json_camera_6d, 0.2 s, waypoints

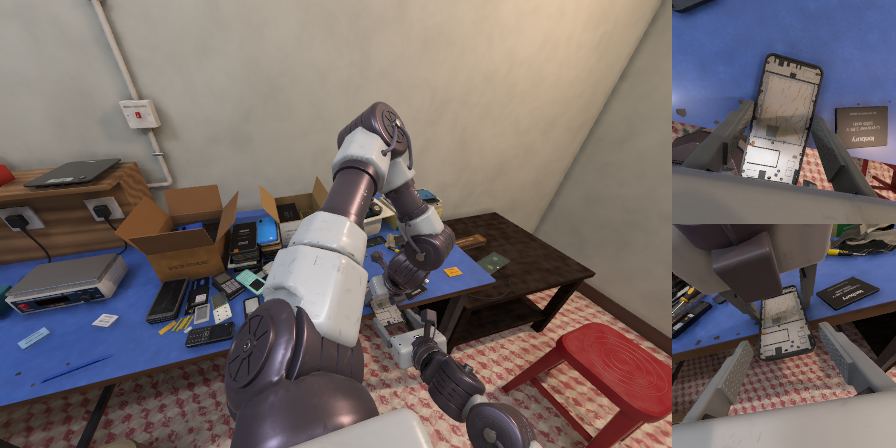R 153 252 633, -25 -16 95, 96 -15 23, 87. L 131 214 698, -11 53 84, 96 -15 22, 75. Camera 579, 0 -83 -55
{"right": {"position": [0.153, 0.252, 0.633], "rotation": [-0.107, -0.976, -0.191, 0.962, -0.149, 0.227], "gripper": 0.087}, "left": {"position": [0.131, 0.214, 0.698], "rotation": [-0.244, -0.834, 0.495, 0.964, -0.151, 0.221], "gripper": 0.075}}

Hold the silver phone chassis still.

{"right": {"position": [0.150, 0.255, 0.641], "rotation": [-0.108, -0.978, -0.177, 0.963, -0.146, 0.225], "gripper": 0.087}, "left": {"position": [0.131, 0.214, 0.698], "rotation": [-0.230, -0.836, 0.498, 0.967, -0.142, 0.210], "gripper": 0.070}}
